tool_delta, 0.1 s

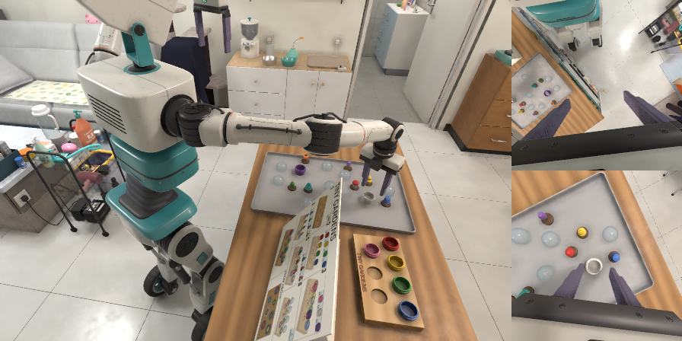R 426 699 764, 10 99 9, 69 0 -72, 61. L -159 313 1140, 0 100 0, -77 0 64, 128. Base. Camera 781, 0 63 78, 100 0 0

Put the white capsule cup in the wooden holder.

R499495514501500502500 L500500500 B500500500
